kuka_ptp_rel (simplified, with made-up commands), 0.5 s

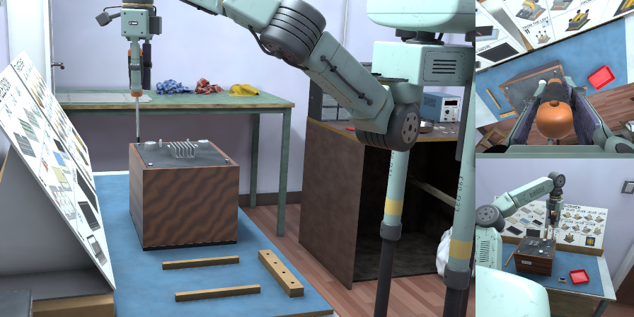R joints -30 122 81 69 62 108 -29, 762 -99 306, 0 0 -100, -30 -95 0, 29. Torso joints 611. Base. Camera 868 1120 441, -25 -94 -24, -97 25 4

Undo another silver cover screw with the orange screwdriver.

PTP_REL {A1 0.06, A2 0.05, A3 0.12, A4 -0.04, A5 -0.19, A6 -0.05, A7 -58.29}
GRIP(0.3)
